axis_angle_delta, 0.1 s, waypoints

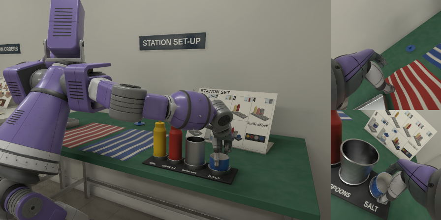R 232 -640 55, 0 0 -100, 100 1 0, 70, tips 14 3 124, 24 89 126, 6 88 125, -10 42 56. L 448 209 237, 0 0 -100, -100 0 0, 70, tips 15 -4 125, 24 -88 126, 6 -89 126, -10 -40 66. Base. Camera -584 -844 402, 87 46 -19, 47 -88 0

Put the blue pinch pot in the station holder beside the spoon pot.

right position: 0.0 0.0 -0.1; gripper: 7.4; thumb: 0.0 -0.2 0.0; index: 0.0 0.1 0.0; middle: 0.0 0.2 0.0; ring: 0.0 0.0 0.1
left position: 0.0 -0.1 0.0; rotation: 0.46 0.89 0.01 0.2; gripper: 6.9; thumb: 0.0 0.1 0.0; index: 0.0 0.0 0.0; middle: 0.0 0.0 0.0; ring: 0.0 0.0 0.0
base: 0.0 0.0 0.0
